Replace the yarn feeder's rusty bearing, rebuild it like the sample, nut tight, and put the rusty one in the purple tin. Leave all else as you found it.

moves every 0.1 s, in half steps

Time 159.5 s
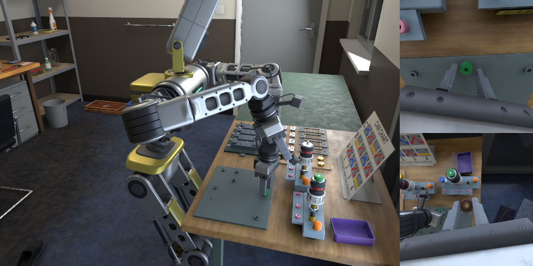C525 R558606439547588498495500400025e469565405 L555668483500600500447500415038e565581547

L500524500
L500514500
hold
hold
hold
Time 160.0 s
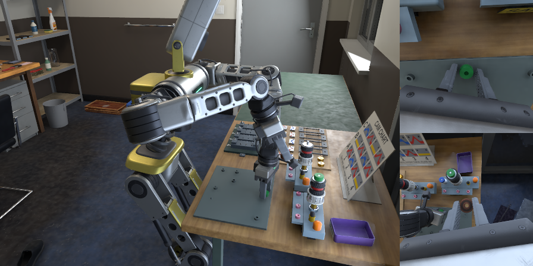C525 R558606439547588498495500400025e469565405 L555671483500600500447500415038e565583547

L500500500500500500481
hold
hold
hold
L500492500
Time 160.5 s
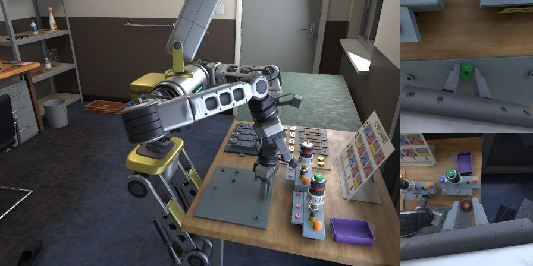C525 R558606439547588498495500400025e469565405 L555671483500600500447500415026e565583547

L500478500500500500490
L504454502500490500500
L513430506500472500500
L527416514500450500500
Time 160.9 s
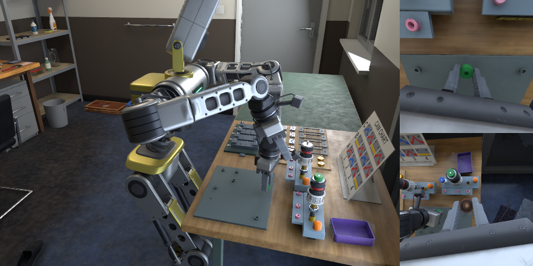C525 R558606439547588498495500400025e469565405 L557662484500600500455500410026e566577549

L542414523500430500500
L553416529500416500500
L556416529501412502500
L557416531501412502500
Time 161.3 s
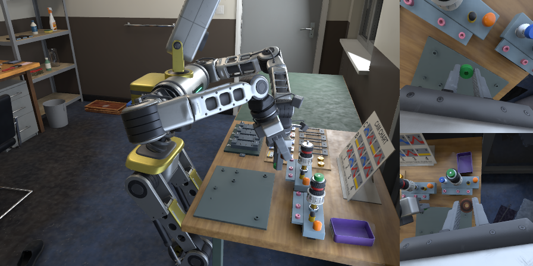C525 R558606439547588498495500400025e469565405 L567643489500600500512500401026e567566558

L558418530500412500500
L558420530500412500500
L559424532500412500500
L565440533500412500500
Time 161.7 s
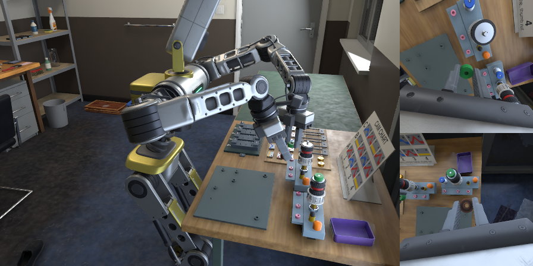C525 R558606439547588498495500400025e469565405 L579626496500600499570500428026e566557566

L572466538500412500500e494478518
L567492536503422501500
L552510527502440499500
L528522515500462500500
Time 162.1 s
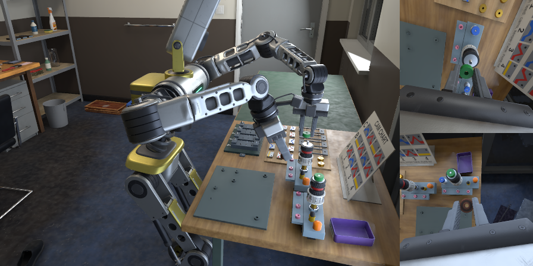C525 R558606439547588498495500400025e469565405 L593623503500600500597500477026e565554568

L513526506
L503520501
L500510500
hold
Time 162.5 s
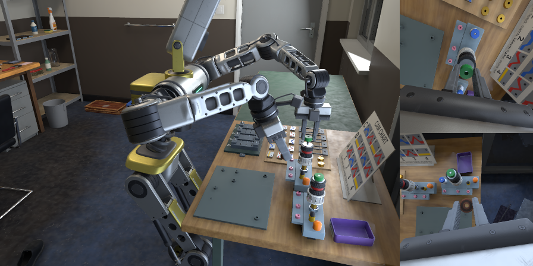C525 R558606439547588498495500400025e469565405 L594627504500600500599500484026e566556569

hold
L500504500
L500508500
L500510500
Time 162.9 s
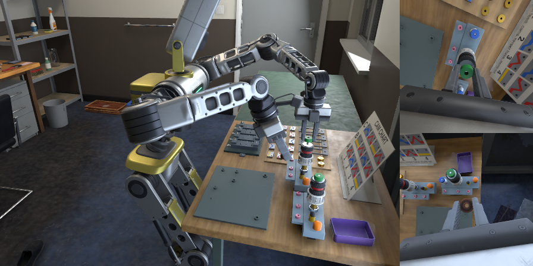C525 R558606439547588498495500400025e469565405 L594628504500600500599500484026e566557569

L500510500
L500508500500498500500
L500508500
L500506500
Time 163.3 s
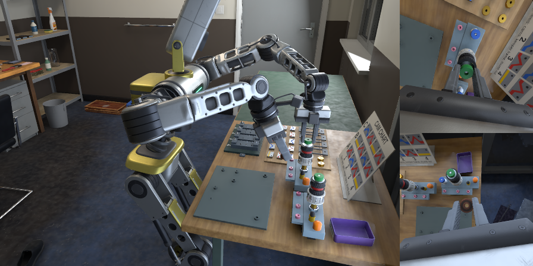C525 R558606439547588498495500400025e469565405 L594629504500600500599500485026e567557568

hold
hold
L500504500500548500500
L500504500500594500500
L500504500500614500500
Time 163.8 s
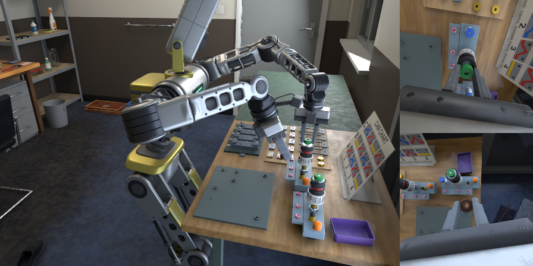C525 R558606439547588498495500400025e469565405 L594629504500600500593500463026e568559569

L500504500500616500500
L498504501500616500500
L498504501500616500500
L498504501500616500500
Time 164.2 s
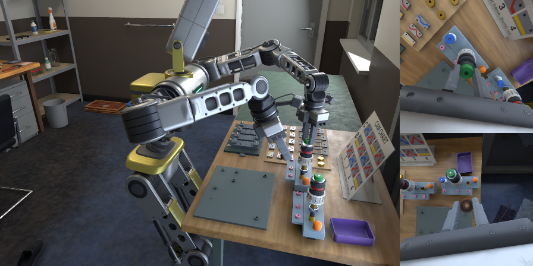C525 R558606439547588498495500400025e469565405 L594629504500600500524500403026e569563570

L498504501500616500500
L498504501500616500500
L499504503500618500500e503510505
L499504503500618500500
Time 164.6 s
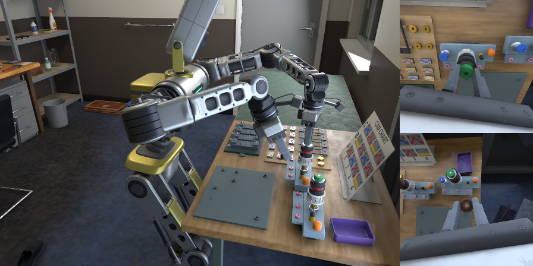C525 R558606439547588498495500400025e469566405 L594629504500600500443500418026e570566571

L499504503500616500500
L499504503500616500500
L499504503500616500500
L499504503501616502500
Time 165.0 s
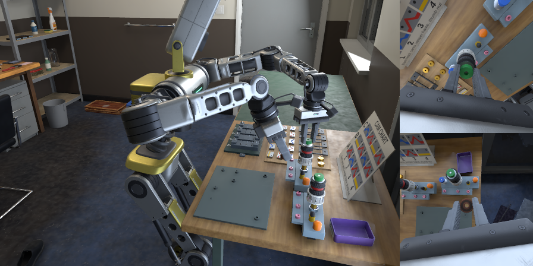C525 R558606439547588498495500400025e469566405 L594629504500600500403500477026e571569572

L499504503500616500500
L499504503500616500500
L499504503502616499500e501504502
L500504504502616499500
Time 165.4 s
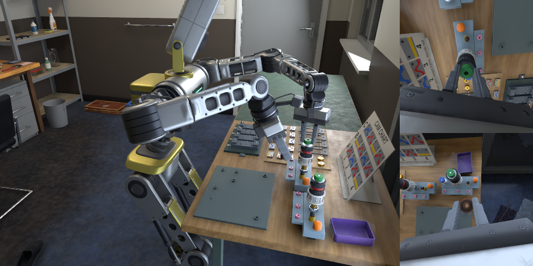C525 R558606439547588498495500400025e469565405 L594629504500600500425500566026e572571572

L502504503502616499500
L501502502500616500500
L501502502500616500500
L501504502502616499500
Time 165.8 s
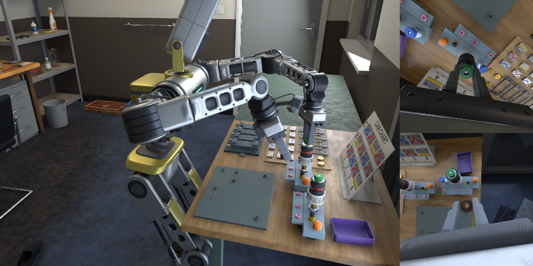C525 R558606439547588498495500400025e469565405 L594629504500600500500500600026e572573573

L501504502502616499500
L501504502500616500500
L501504502500606500500
L501502502502568499500
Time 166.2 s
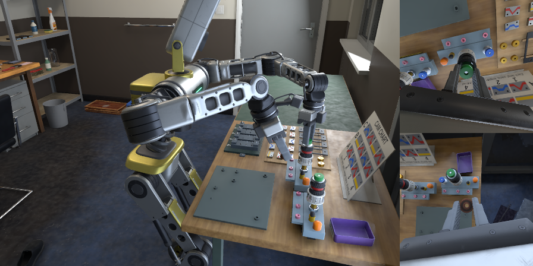C525 R558606439547588498495500400025e469565405 L594630504500600499567500574026e572575573

hold
hold
hold
L501502502502452499511e498488497
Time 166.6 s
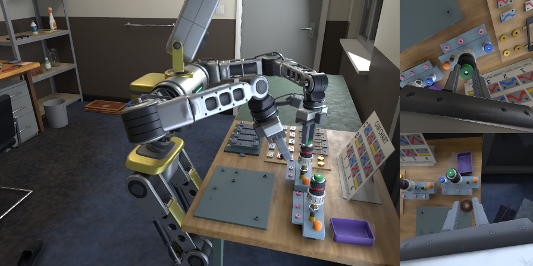C525 R558606439547588498495500400025e469565405 L594630504500600500580500559026e572575573

L501502502500404500500
L500502500500384500500
L500500500500384500500
L500498500500384500500
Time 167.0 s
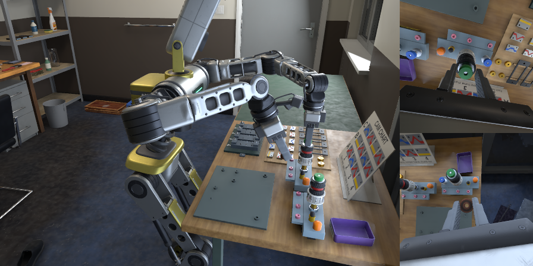C525 R558606439547588498495500400025e469566405 L594630504500600500517500599037e572573573

L500498500500382500500
L500500500500382500500
L499500498500384500500
L499500498500384500500e496484498
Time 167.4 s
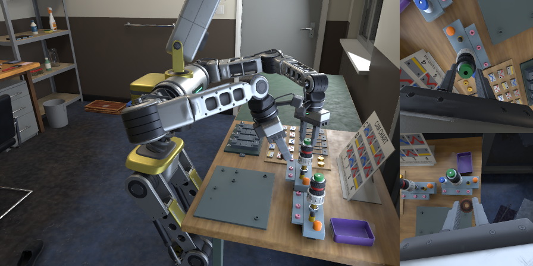C525 R558606439547588498495500400025e469566405 L594630504500600500436500577037e572572572

L500500500500384500500
L503498501500382500500
L502500499500382500500
L500500500500384500500
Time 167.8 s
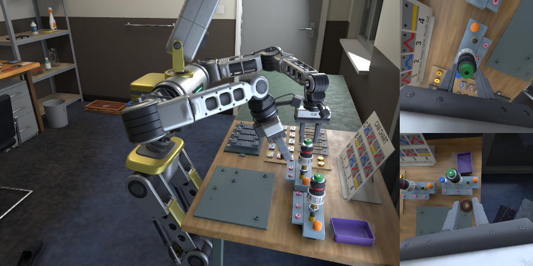C525 R558606439547588498495500400025e469565405 L595630504500600500400500501037e571569572

L498500501500384500500
L500500500500382500500
L500500500500382500500e495482496
L499498498500384500500
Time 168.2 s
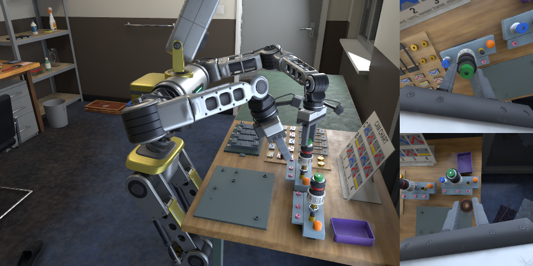C525 R558606439547588498495500400025e469565405 L594630504500600500434500425037e570567571

L499498498500384500500
L500500500500384500500
L501500502500384500500
L500500500500384500500
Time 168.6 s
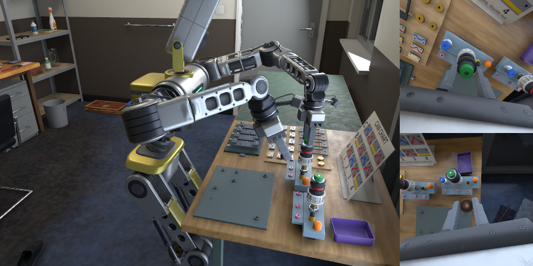C525 R558606439547588498495500400025e469565405 L594630504500600500513500401037e570564571

L500500500500382500500
L500498500500382500500e490478492
L500500500500384500500
L500500500500384500500
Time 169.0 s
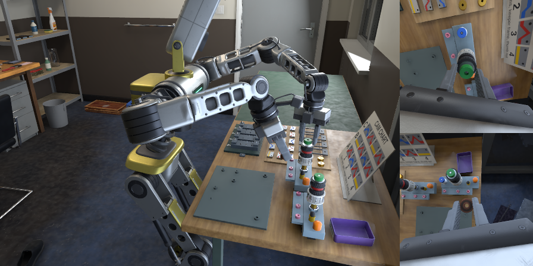C525 R558606439547588498495500400025e469566405 L594629504500600500584500445037e568560569

L500500500500398500483
L500500500500478500500
L500500500500566500500
L500500500500612500500
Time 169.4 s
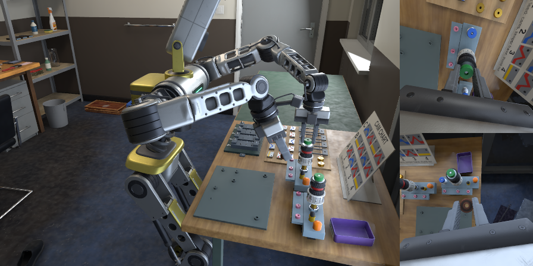C525 R558606439547588498495500400025e469566405 L594630504500600500592500462027e567559569

L500500500500620500500
L500500500500620500492
L500500500500620500500
L500500500500618500500
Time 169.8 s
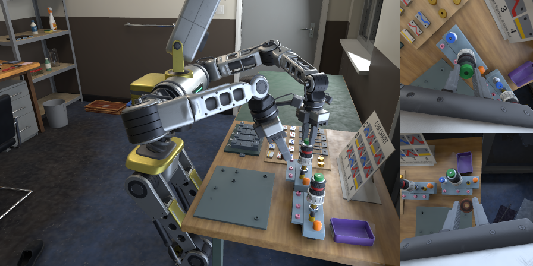C525 R558606439547588498495500400025e469566405 L594630504500600500529500404026e569563571

L500500500500618500500e504510502
L498500501500620500500
L498500501500620500500
L498500501500620500500
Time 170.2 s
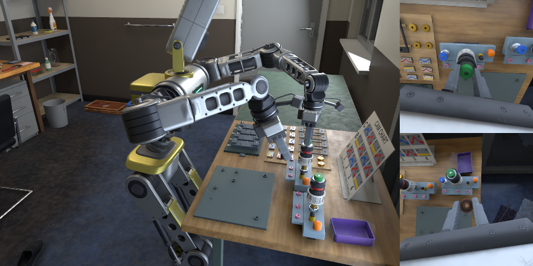C525 R558606439547588498495500400025e469565405 L594630504500600499455499411026e570566571

L498500501500618500500
L498500501502618499500
L498500501502620499500
L501500502500620500500
